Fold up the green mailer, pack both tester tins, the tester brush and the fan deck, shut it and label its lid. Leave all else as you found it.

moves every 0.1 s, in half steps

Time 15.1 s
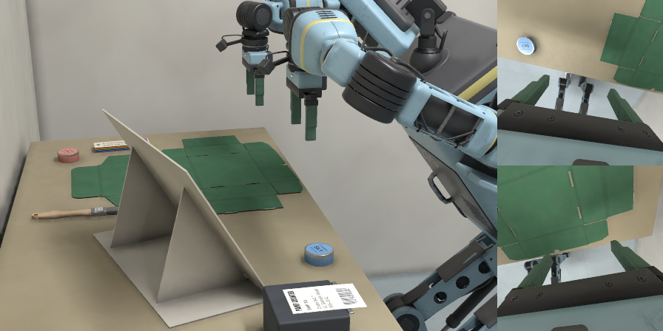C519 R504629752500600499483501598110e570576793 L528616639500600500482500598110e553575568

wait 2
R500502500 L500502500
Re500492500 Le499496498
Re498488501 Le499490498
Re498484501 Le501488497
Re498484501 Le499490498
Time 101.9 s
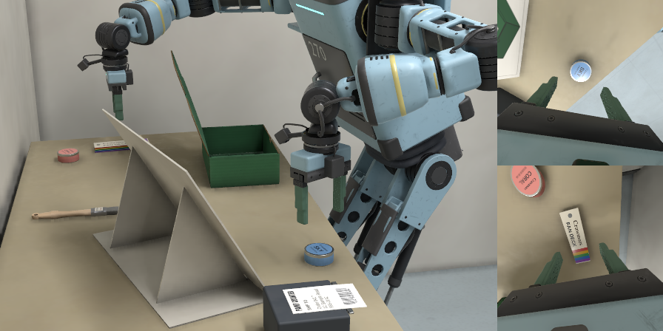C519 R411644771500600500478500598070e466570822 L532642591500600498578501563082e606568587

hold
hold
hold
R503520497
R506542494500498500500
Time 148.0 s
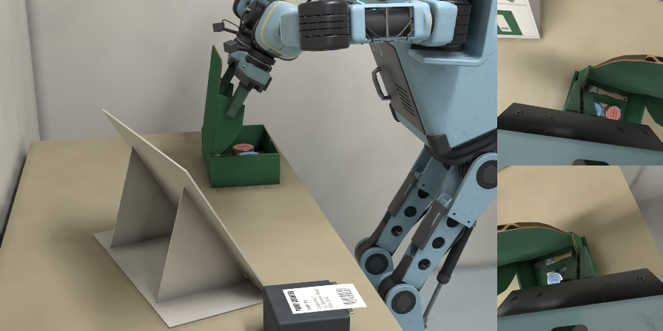C519 R482623748451587498499502600002e510555825 L489622694451587490477498597002e536560627

hold
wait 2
R497500496 L498500504 B499500500
R493500495 L494500503 B497500500
R489500495 L490500503 B495500500
R487500494 L486500500 B493500500
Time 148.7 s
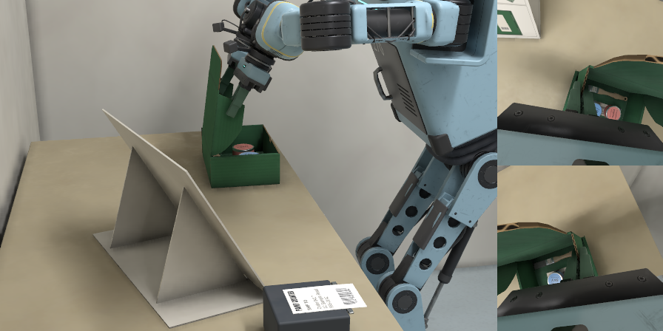C519 R482623748451587498499502600002e511555825 L489622694451587490477498597002e537560627

R481500494 L480500500 B491500500
R479498493 L476500499 B489499500
R475500493 L474500499 B487499500
R473500493 L472500499 B486500500
R471498492 L470500498e495494507 B485500500
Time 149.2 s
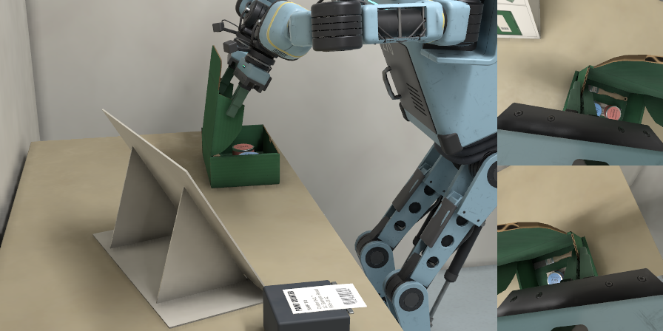C519 R482623748451587498499502600002e517556824 L489622694451587490477498597002e542560629

R469498492 L470500498 B485499500
R469498492 L468500498 B484499500
R469498492e496496483 L468500498 B484500500
R469498492 L468500498 B484500500
R469498490 L468500496 B485500500
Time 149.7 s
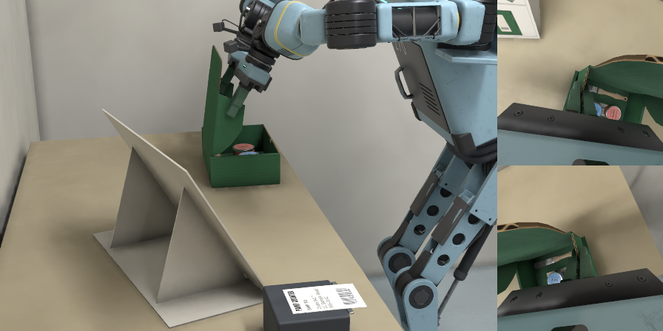C519 R482623748451587498498502600002e524556823 L489622694451587490477498597002e549560632

R471500492 L470500498 B485499500
R473500493 L472500499 B486499500
R476498495 L476500501 B488500500
R479498493 L478500499 B489500500
R479498493 L480500500 B491500500
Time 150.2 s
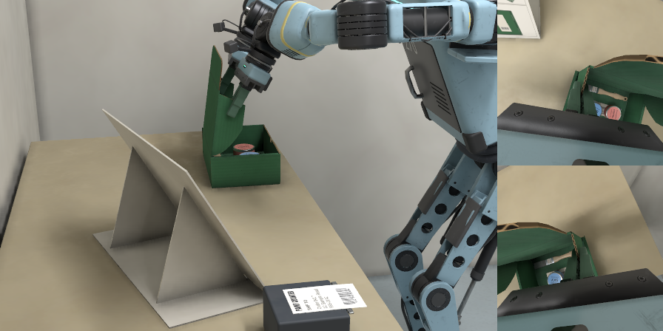C519 R482623748451587498499502600002e531557822 L489622694451587490477498597002e555561635

R485498494 L484500500 B493500500
R488498497 L490500503 B495500500
L494500501 B497499500
R497498496
L498500504
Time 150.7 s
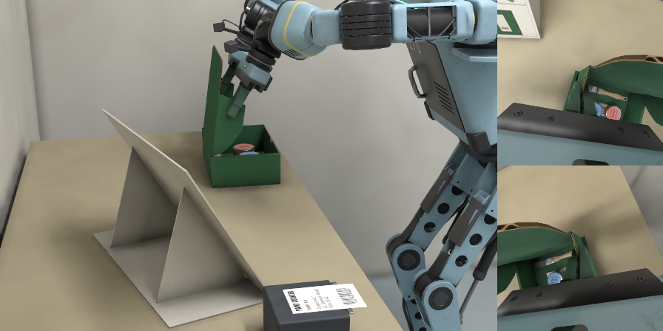C519 R482623748451587498498502600002e533558821 L489622694451587490477498597002e557561636

R498498498
hold
hold
R508504499500500512490 L507506505497502512490
R518512500499500526500 L518512504495502526500
R532522502497498542500e502512512 L532524506493502541500
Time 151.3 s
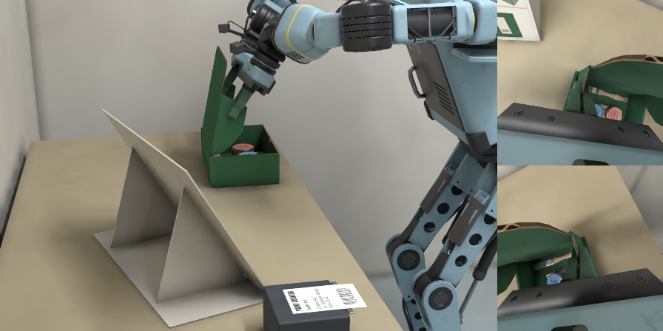C519 R483623748445584497499502600002e533559823 L490622694446584489477498597002e558562635

R540532505495498554500e500524504 L539532507491500553500e505528491
R540540503495500560500e495550491 L541542507491500559500e500546502
R536544502495500560500e495572477 L537546507491502559500e497568512
R530538502496500550500e495568473 L531540508494502550500e496566518
R522526501498500536500e497550475 L523528507496502534514
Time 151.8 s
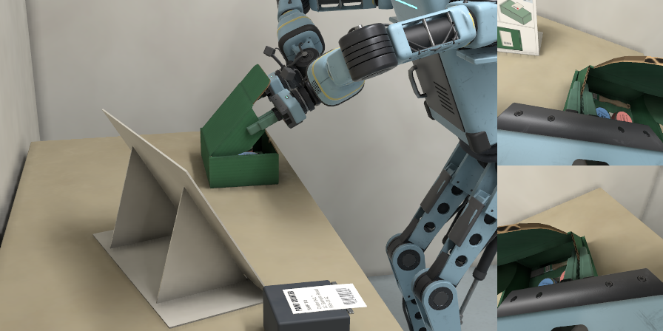C519 R492633750412547493496507600002e533572821 L499632695413547485479493598002e558576635

R512514499500500520500 L513514506498502518500
R504504499
L500500502498500502500
L502500500
L518496502498502500500
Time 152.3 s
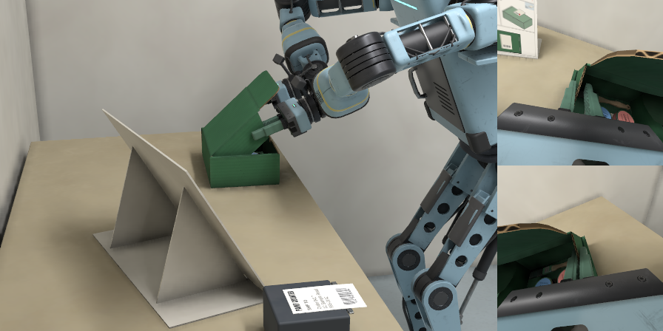C519 R495635750407537492495508600002e532575819 L502634696408536485481493598017e558579636

L538486503496504500503
L553480498488512502500e506482485
L557478493481524508506e518484470
L535486476470538514500e547502433
L505500460463550522506e581518401
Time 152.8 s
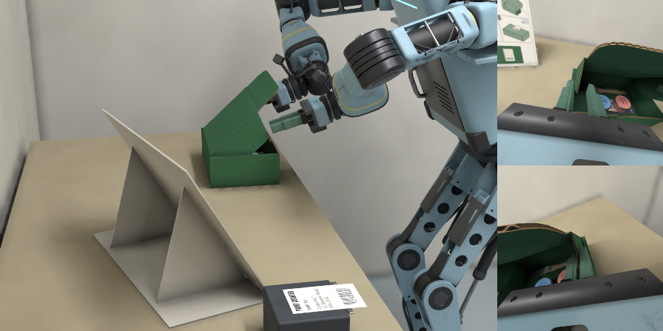C519 R495635750407537492494508600002e532575819 L513630694405530497499506600026e563578628

L488506452458556527500e602520394
L484506452456558527506e613514403
L486506454456560527500e611508419
L483506456456560527505e594496439
L482510468459554519500e557488465
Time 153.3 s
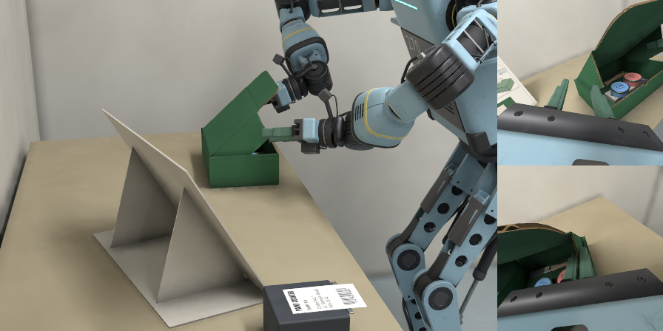C519 R495635750407537492495508600002e532575819 L509631683409513540541547578043e590580606

L476508483464548512500
L474508497467544508503
L469504508467542504500e470466510
L464506518468542500500e444450525
L461506523466540500500e426434541
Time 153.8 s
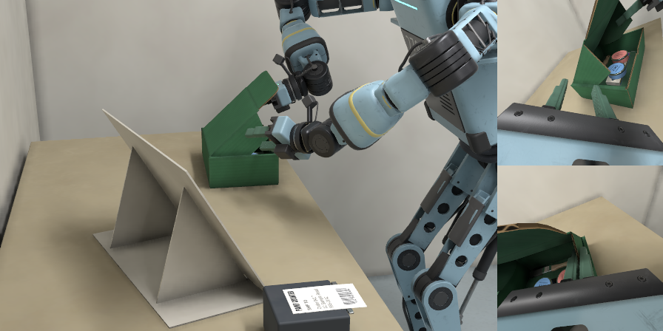C519 R495635750407537492495508600002e532575819 L502633682431524568562569538046e586573606

L465508524468538498500
L469504522472534499500
L482502514482520498500
hold
L502502498
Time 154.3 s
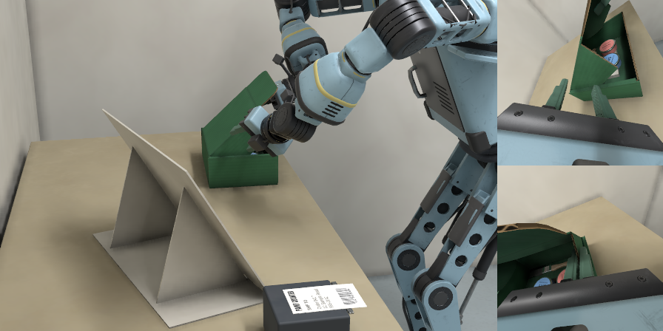C519 R495636750407537492495507600002e532575819 L496634687448539576568573508046e572559617

L500500498500500500500
hold
L500498504
L498500516500502500500
L494500530
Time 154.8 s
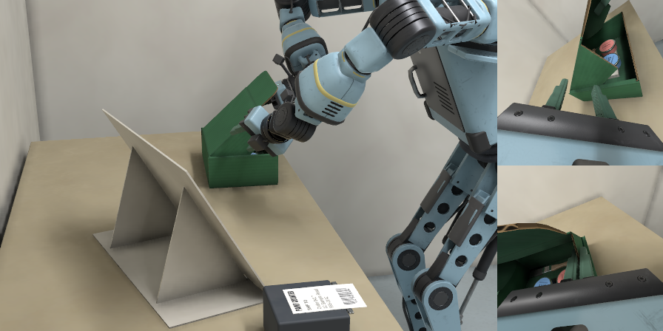C519 R495636750407537492495507600002e532575819 L495634688449539576568573508046e571559618

L493500541
L492498547502500500496
L494496550504504500500
L494490548506506501490
L496484536510510501500
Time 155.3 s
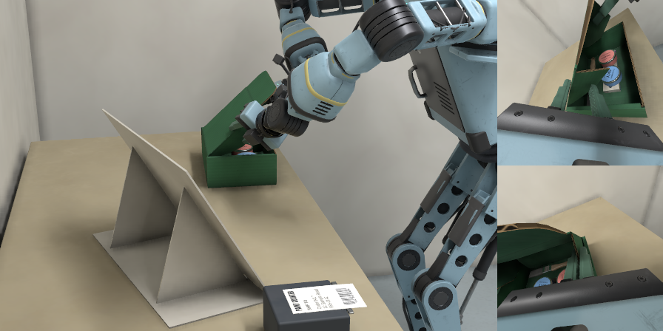C519 R495635750407537493496507600002e532575819 L494633699451538578568573508032e567561623

L497480522514514502500
L499484510510510501500
L500492502504504500500
hold
L500500500500500500468
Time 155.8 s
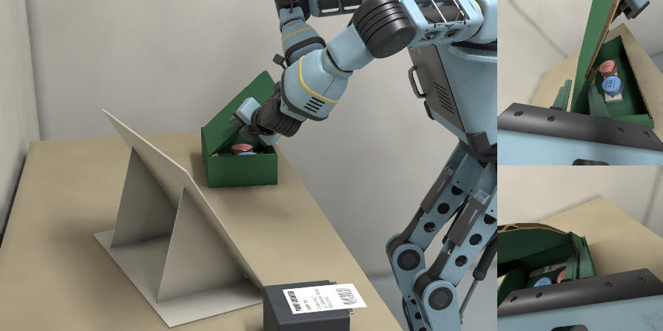C519 R495635750407537493495508600002e532575819 L493630702456532584568573508032e564560626

hold
hold
hold
hold
hold
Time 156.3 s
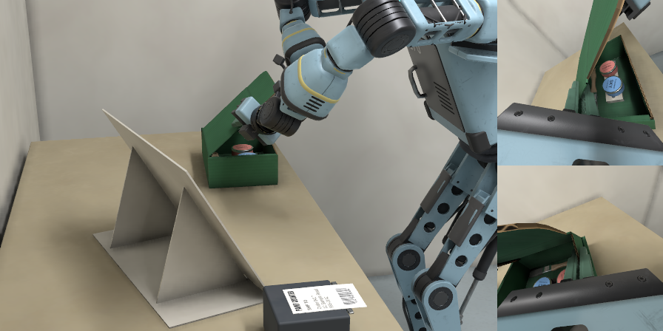C519 R495636750407537492495507600002e532575819 L493630702456533584568573507007e564560626

R498498500500500502514
hold
hold
hold
R512498501
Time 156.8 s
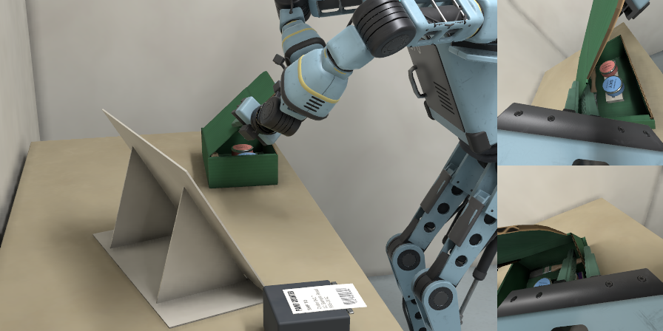C519 R495635750407536492495507600016e532575819 L493630702456533584568573507007e564560626

R534492504504498500500
R556480505506494497504e500488504
R570466503509494489500e497474506
R571448499511494477504e499454510
R561428494509496461500e502432518
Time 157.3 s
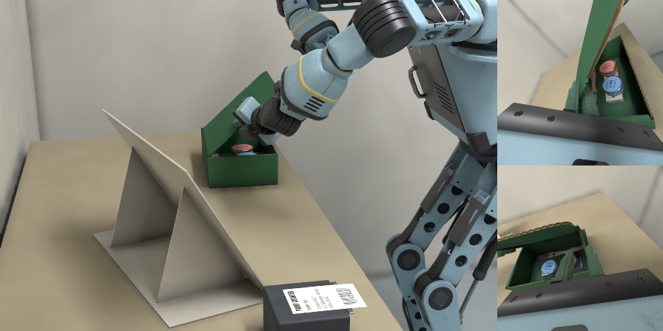C519 R509628750411544491491502600023e532570820 L493630702456533584568573507007e564560626

R549416482508496451500e504418517
R537412464509498447500e504420499
R523412446508498449500e503426478
R511414431506500450500
R498428421504500452500
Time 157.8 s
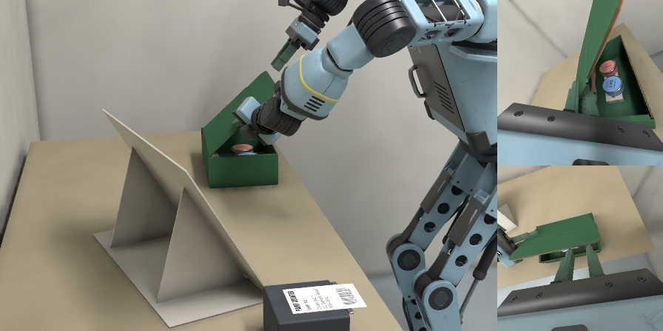C519 R517603737443582494489499599023e533551818 L493630702456533584568573507007e564559626

R473452410503500460500
R457480408502500470500
R460510416503500476500
R472530432502500482503
R488548454501500488500e498526451
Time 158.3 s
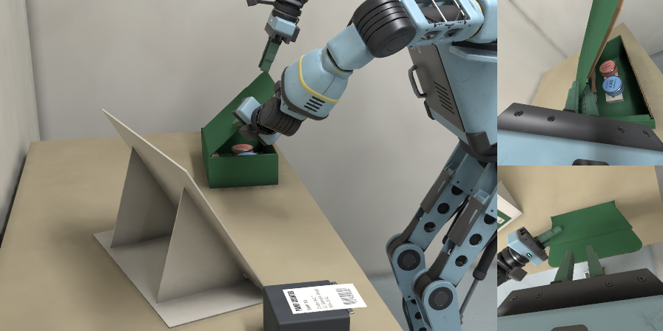C519 R509603716465593496489500599026e532551797 L493630702456533584568573507007e564560626

R503554476499500496507e499520480
R515548494e498518498
R522538501500500504500e498518502
R524536503499500506500e498518502
R524540503499500506500 L500502500502500500500
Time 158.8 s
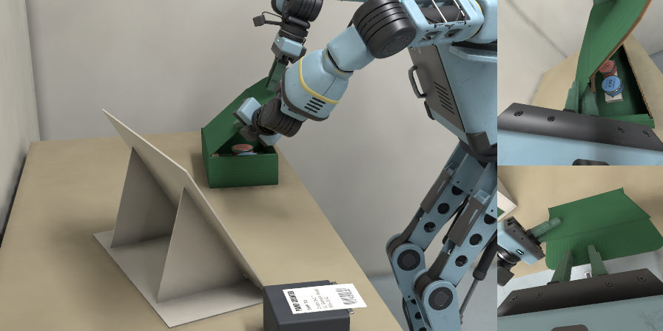C519 R514614715463593496489500599030e531557794 L494631702456533584567574507007e564560626

R516544502499500506500 L498500500502500500500
R508554501499500506500 L498498498502498502500
R502556500499500506500 L500498500502498502500
R498556502501500506500 L502498502504500502500
R494552501501500508500 L504500502503500506500
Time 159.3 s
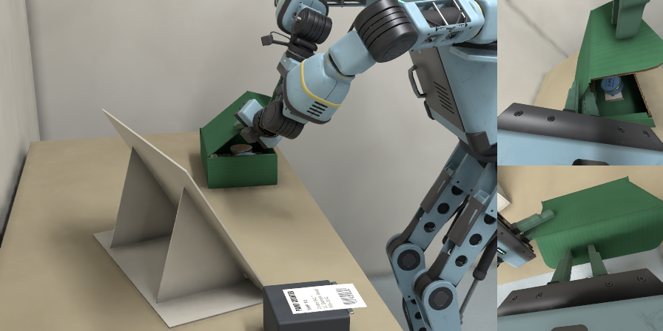C519 R515626715457590495489500599030e531563794 L494632702454531583564576506007e565562625

R488548500499500508500e501520494 L506502501503500508500
R486546500499500508500e501518494 L508504501501500510500
R482544500501500508500 L508504501501502510500
R480540500501500508500 L508506503503502510500
R476534499501500508500 L508504503503502508500
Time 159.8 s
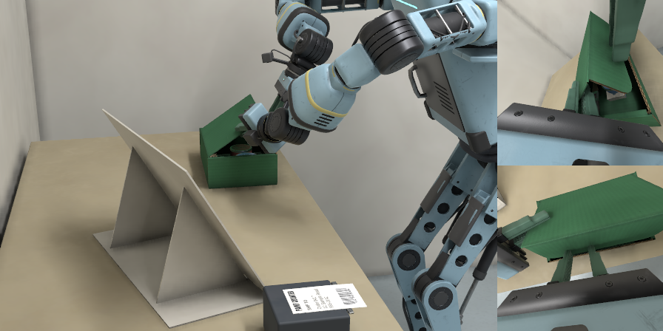C519 R513636714451587494488500599030e531568792 L495633702451527583556582506007e567567622

R470528498499502508500 L510508501501502510500
R474522499499502508500 L512512501500502514500
R488516500499500510500 L514518502500502520500
R502512500499500510500 L516524502499502524500
R512510503 L516526502499502526500
